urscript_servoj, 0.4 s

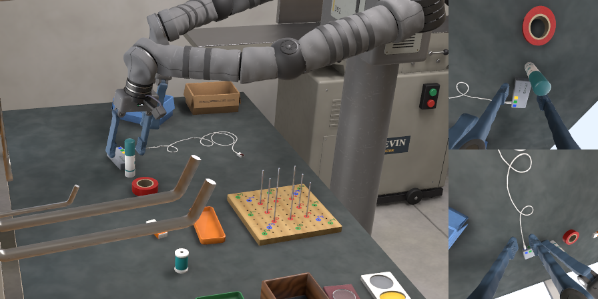R joints 67 12 -70 69 91 -89 68, 662 26 71, 21 29 -93, -18 95 26, 26. L joints 71 7 -59 36 87 -94 -26, 747 117 49, 16 -11 -98, 97 21 14, 66. Camera 1106 1764 899, -32 -84 -45, -94 33 5
servoj([1.1771, 0.2098, -1.2132, 1.1981, 1.5909, -1.5480, 1.1916]) # right
rq_move(201) # right
servoj([1.2359, 0.1163, -1.0334, 0.6276, 1.5129, -1.6466, -0.4532]) # left
rq_move(120) # left

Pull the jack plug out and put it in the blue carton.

servoj([1.1774, 0.1985, -1.2104, 1.1711, 1.5844, -1.5378, 1.1718]) # right
servoj([1.2213, 0.0830, -1.0366, 0.5483, 1.4762, -1.5733, -0.5187]) # left
